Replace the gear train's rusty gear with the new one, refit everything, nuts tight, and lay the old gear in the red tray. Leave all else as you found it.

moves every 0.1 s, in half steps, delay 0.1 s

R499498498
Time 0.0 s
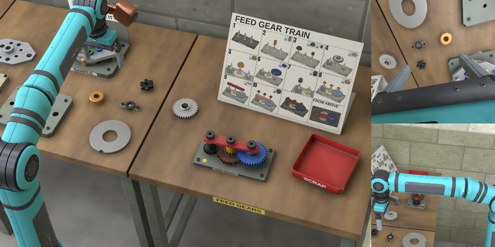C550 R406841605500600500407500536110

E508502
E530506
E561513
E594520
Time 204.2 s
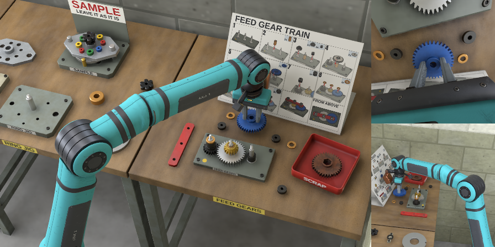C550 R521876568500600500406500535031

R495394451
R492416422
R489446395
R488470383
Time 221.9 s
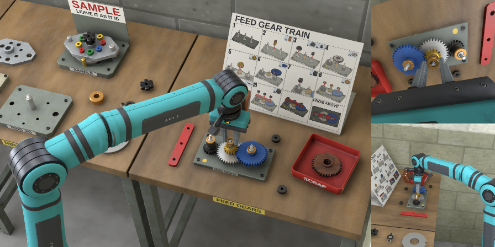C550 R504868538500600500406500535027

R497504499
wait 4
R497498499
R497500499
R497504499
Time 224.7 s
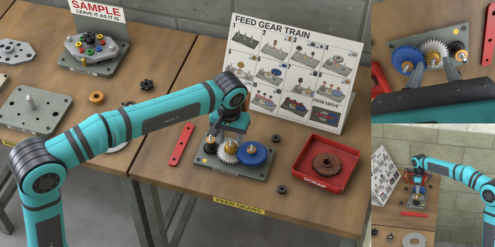C550 R503868538500600500406500535044

R426468526
R400482535
R380492545
R373502548
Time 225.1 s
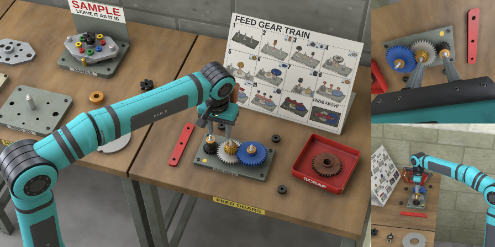C550 R493862542501600500406500535044

R375520547
R383540542
R411570531
R443586519
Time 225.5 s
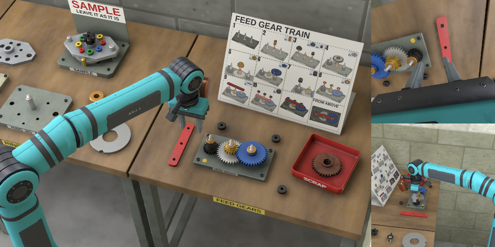C550 R472865551501600500406501535044

R473580508
R488556502
R496528500
hold
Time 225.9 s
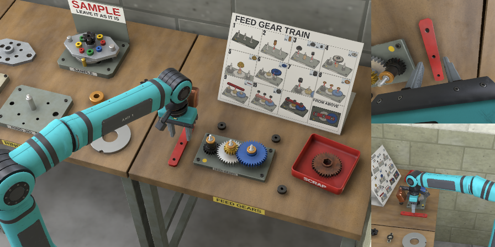C550 R465878553500600500406500535044

hold
R499498498
hold
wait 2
R497514499
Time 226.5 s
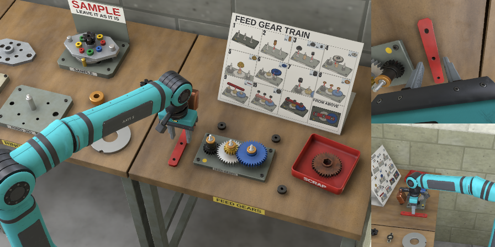C550 R465880553500600500406500535044

R497530499
R496540500
R497538499
R497526499
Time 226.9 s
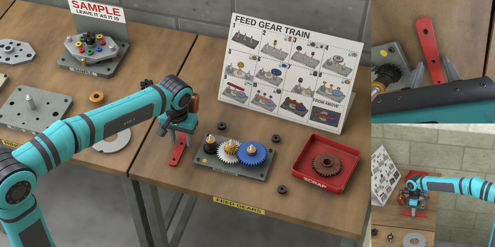C550 R465885553500600500406500535044

hold
hold
hold
hold
R497498499500500500476
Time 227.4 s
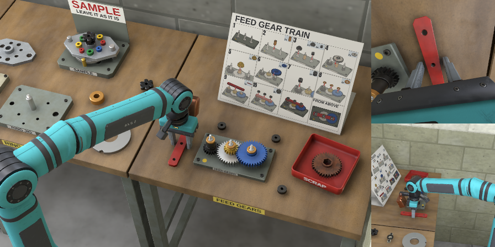C550 R465888553500600500406500535044

hold
hold
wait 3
R497484499500484500500
R497466499500466500500
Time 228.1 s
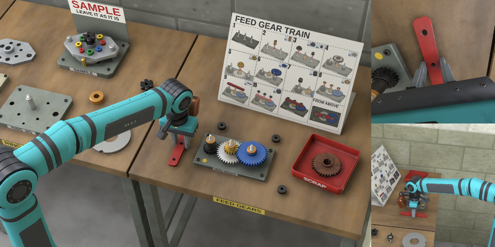C550 R465888553500600500406500535030

R497430499500444500500
R499402498500428500500
R507378497500420500500
R519376491500416500500
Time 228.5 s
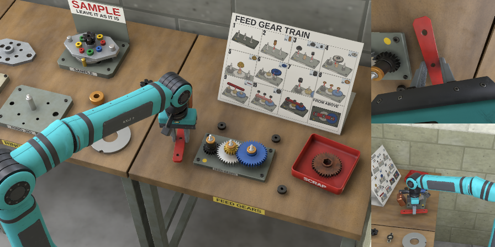C550 R464879553500600500400500507030

R553402479500416500500
R586436465500416500500
R613470457500416500500
R625488451500416500500
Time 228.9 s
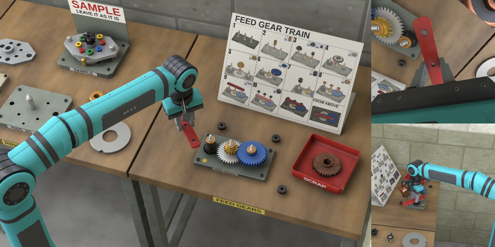C550 R472862550500600500410500457030

R627494451498416499500
R621498453498418499500
R598502462499430499500
R570510470499444498500
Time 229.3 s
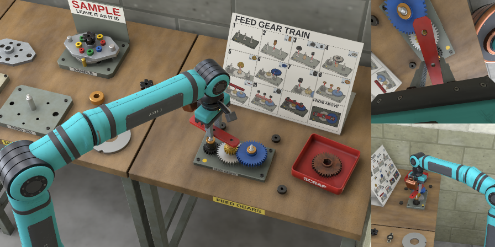C550 R494861542500600500442500419030

R539516483499466498500
R514518492
R501514497
hold
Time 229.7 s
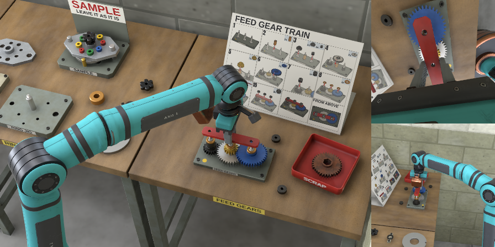C550 R503864538500600500465500406030

hold
hold
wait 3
R498498501
R498502501
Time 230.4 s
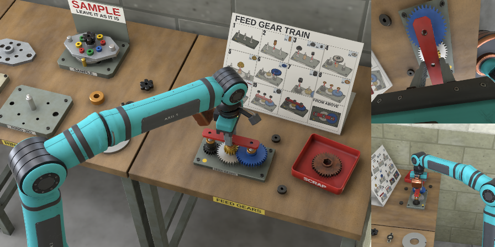C550 R503865538500600500465500406030

R497506499
R497508499
R497508499
R497506499
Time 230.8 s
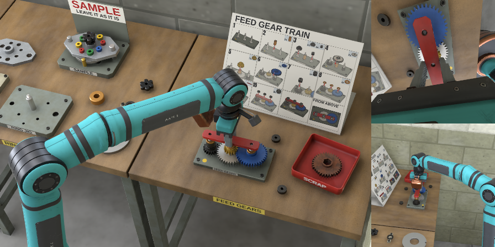C550 R504867539500600500465500406030

R497506499
R497506499
R497508499
R497508499
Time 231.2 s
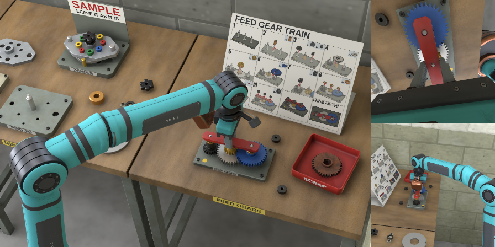C550 R504869539500600500465500406030

R497506499
hold
hold
R497494499
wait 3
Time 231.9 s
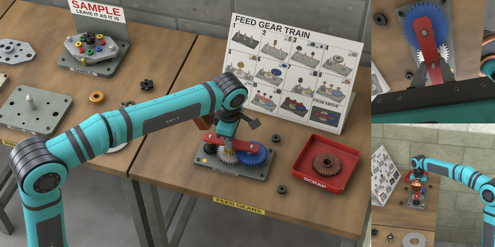C550 R504870539500600500465500406030

R497498499500500500514
hold
hold
hold
hold
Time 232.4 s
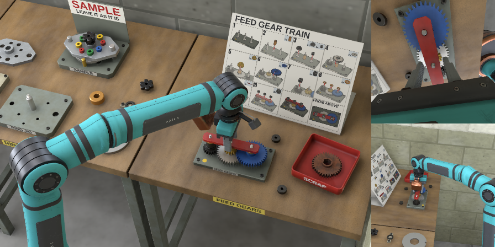C550 R504870539500600500465500406044

hold
R497490499
R497480499
R497462499
R496448501500498500500
R494444519500492500500
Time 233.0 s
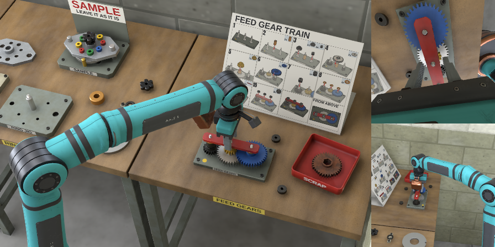C550 R503868539500600500465500406044

R488452543500482500500
R482470579500472500500
R476488607500462500500
R472514624502458499500
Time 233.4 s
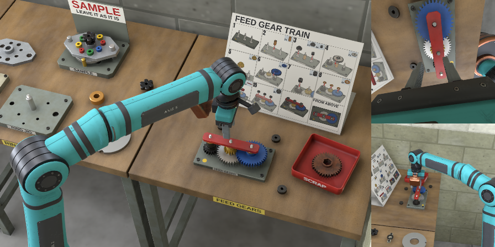C550 R502860545500600500473500404044

R473542620502456500500
R477572590502456500500
R485592557500458500500
R490584526500464500500
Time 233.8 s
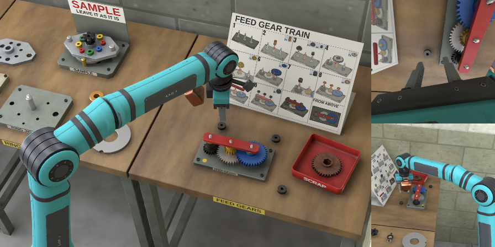C550 R498866565500600500499500400044

R496562508502470500500
R496532500502482500500
hold
hold
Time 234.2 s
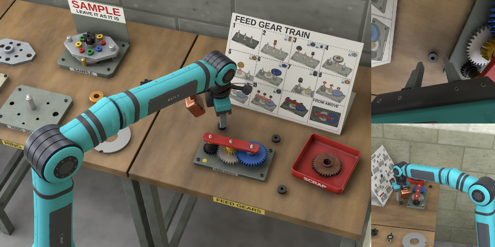C550 R497878569500600500518500402044

hold
hold
R498506500
R498514500
R498530500
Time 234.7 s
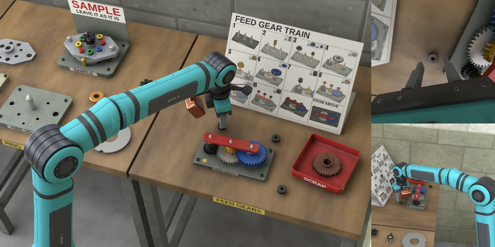C550 R497879569500600500518500402044

R498540500
R498538500
R498528500
R498514500
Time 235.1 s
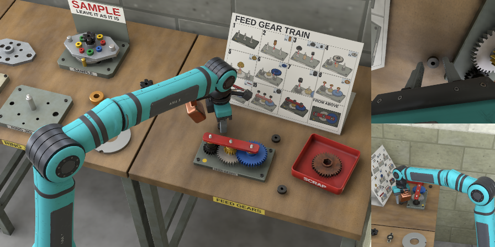C550 R497885569500600500518500402044

hold
hold
hold
R498496498500500500480
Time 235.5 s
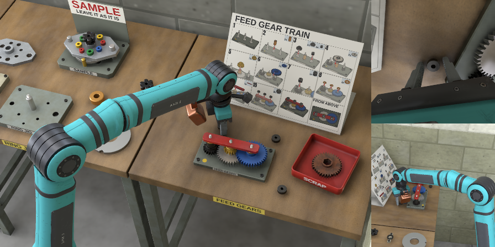C550 R497888569500600500518500402044

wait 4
R498496500500500500495
hold
hold
R496486499500498498500
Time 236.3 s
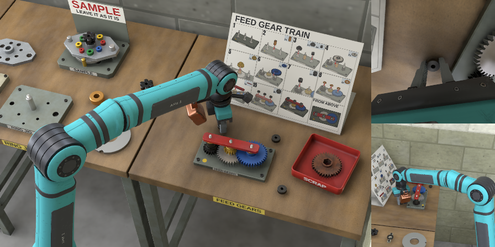C550 R498888569500600500518500402027

R496470499500496498500
R496438499500492500500
R496412497500490500500
R496390491500490500500
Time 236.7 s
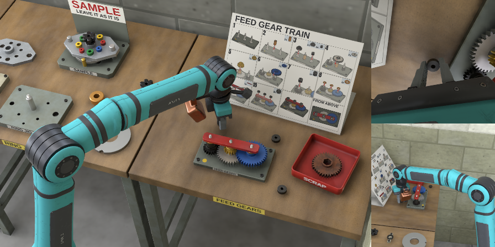C550 R497881569500600500521500402027

R491382477500490500500
R480394448500490500500
R469416420500490500500
R459450400500488500500
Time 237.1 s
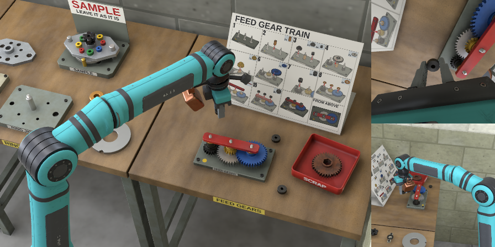C550 R496863564500600500527500404027

R458476396500488500500
R466502414498490499500
R475518437498490499500
R485530465498492499500
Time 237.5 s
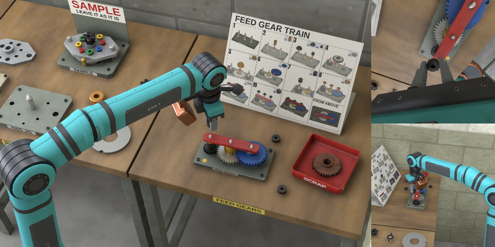C550 R489859547500600500534500406027

R491530484500492500500
R496520494
R498510499
hold
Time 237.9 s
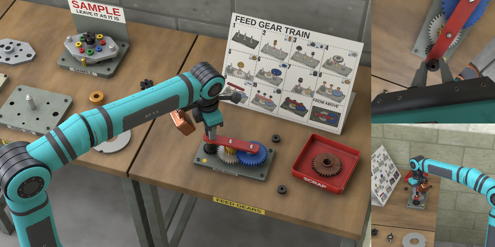C550 R488864544500600500538500407027

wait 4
R498498499
R498502499
R498504499
R499506497
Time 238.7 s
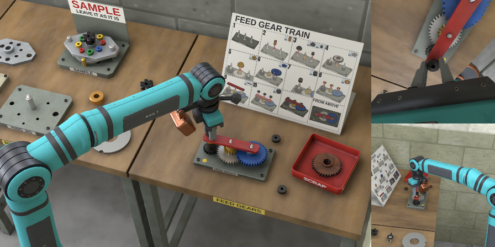C550 R488865544500600500538500407027

R497506497
R496504498
R498496499
hold
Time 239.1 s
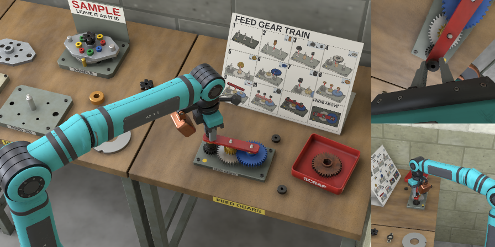C550 R488866544500600500538500407027

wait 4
R496498498
R496498498500508500500
R496498498500546500500
R496498499500592500500
R499498497500624500500
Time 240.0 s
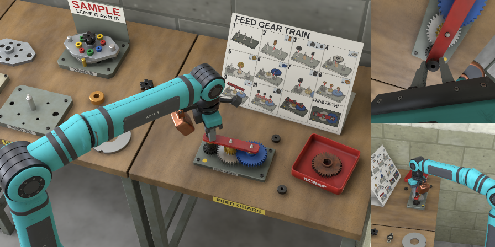C550 R488866544500600500524500403027

R498498498500634500500
R498498498500638500500
R498498499500638500500
R497498499500638500500
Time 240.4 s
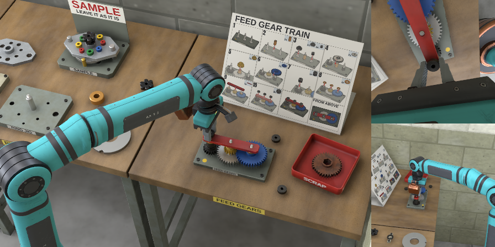C550 R488866544500600500446500416027

R497498500500638500500
R498498499500638500500
R498498499500638500500
R498498499500638500500
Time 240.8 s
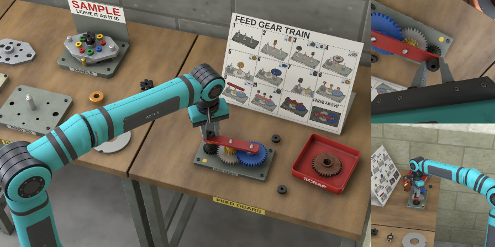C550 R488866544500600500401500483027

R498498500500640500500
R498498498500640500500
R497498499499638498500
R499498498499638498500
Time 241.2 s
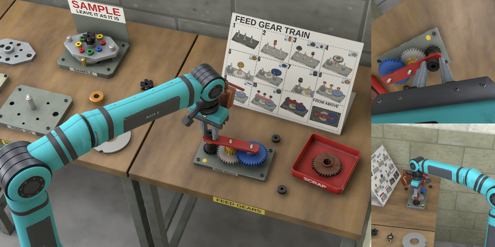C550 R488866544500600500422500562027

R499498499499638499500
R498498499500638500500
R498498499498638499500
R498498498498638500500
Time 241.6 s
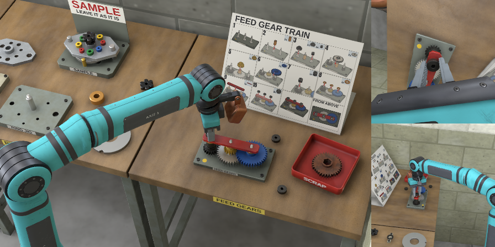C550 R488866544500600500493500600027

R500498498498634498500
R500498498500608498500
R499498498499578498500
R499498498500556500500
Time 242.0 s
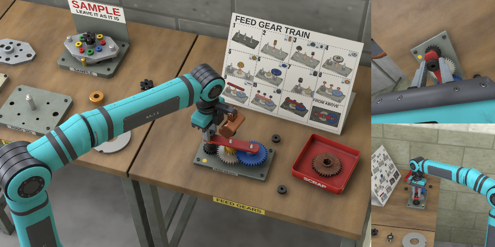C550 R488866544500600500563500578027

R499498499500548500500
R499498499500546500500
R498498499498548499500
R498498499500572500500
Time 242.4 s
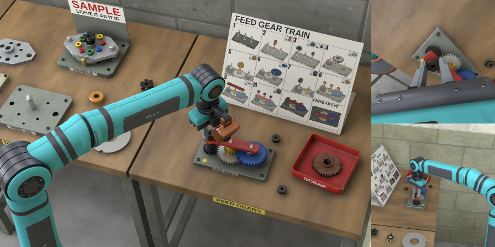C550 R488866544500600500583500556027

R499498497500602500500
R499498497500626500500
R499498498500636500500
R498498498500638500500
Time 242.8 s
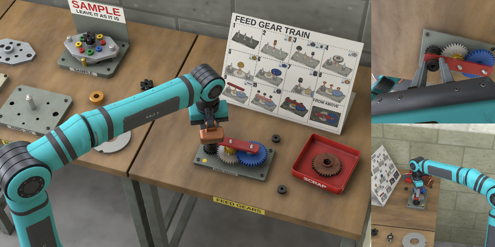C550 R488866544500600500600500498027

R498498498500634500500
R497498499500596500500
R498498497500552500500
hold
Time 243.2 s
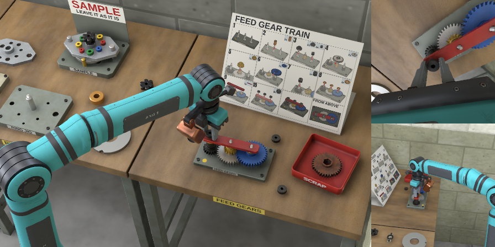C550 R488866544500600500575500433027

hold
hold
R499496499
hold
hold
hold
R497496500500500500500
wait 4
R497498497500500500510
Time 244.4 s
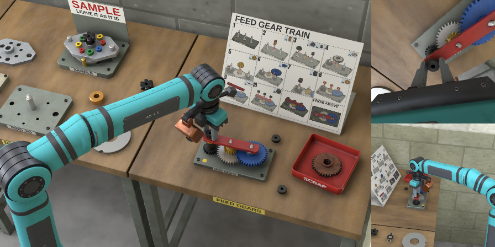C550 R488866544500600500572500430027

R497498497500492500508
R497498497500452500500
R496498498500408500500
R497496500500376500500
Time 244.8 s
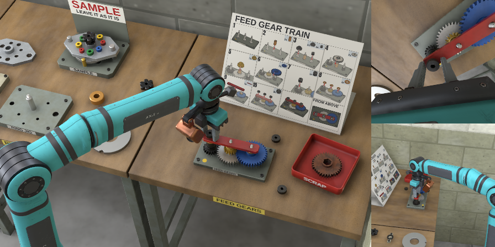C550 R488866544500600500577500436035

R497496499500364500500
R497496499500362500500
R498498498500362500500
R498498498500362500500
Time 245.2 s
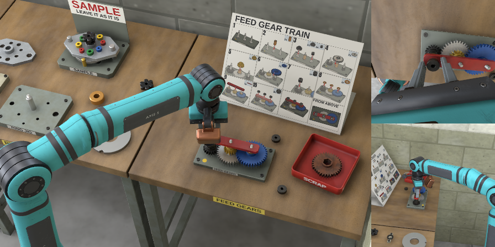C550 R488866544500600500600500508035

R498498499500362500500
R496498498501362498500
R496496499501362498500
R496496498502362499500
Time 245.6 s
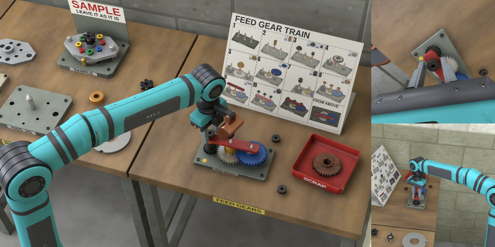C550 R488866544500600500561501579035

R497496499500362500500
R498498499500362500500
R498498500500360500500
R498498500500360500500
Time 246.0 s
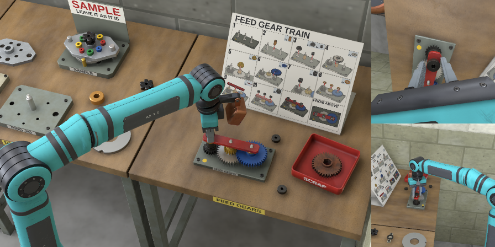C550 R488866544500600500482500598035

R498498499500362500500
R498498499500362500500
R499496499501362501500
R497496499501362502500
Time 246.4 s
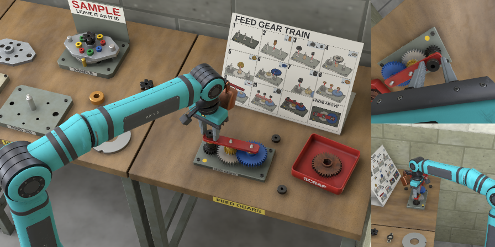C550 R488866544500600499415501552035

R497496499500362500500
R498498498500362500500
R498498498500362500500
R499498498500362500500
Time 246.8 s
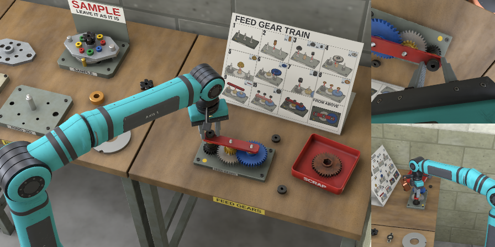C550 R488866544500600500404500472035

R498498499500362500500
R497496500500362500500
R497496500500362500500
R497498499498360501500
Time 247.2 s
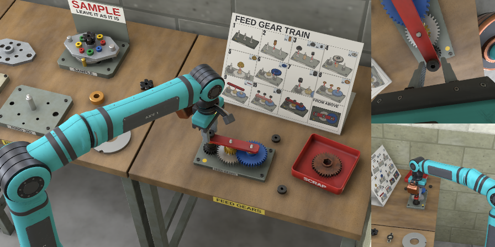C550 R488866544501600500457500410035

R498498499498368500500
R498498498500408500500
R498496500500454500500
R496496499500486500500
